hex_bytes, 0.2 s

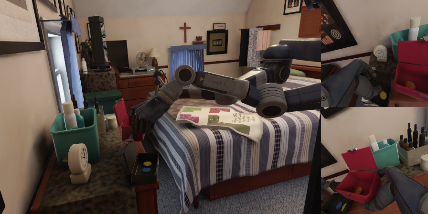R -117 338 853, -6 53 -84, -100 0 7, 80, tips 15 1 125, 24 101 126, 6 90 126, -10 43 56, -22 42 51. L -79 297 682, -25 94 22, 78 6 62, 17, tips 15 -24 125, 16 -69 126, 6 -43 74, -10 -40 66, -21 -39 59. Camera 1365, -2 29 96, 100 5 0

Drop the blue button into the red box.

8008008008008008005478008008008008008008008008008008008008008008006777999707866C47B5D19800800800800800800800800800800800800800800800
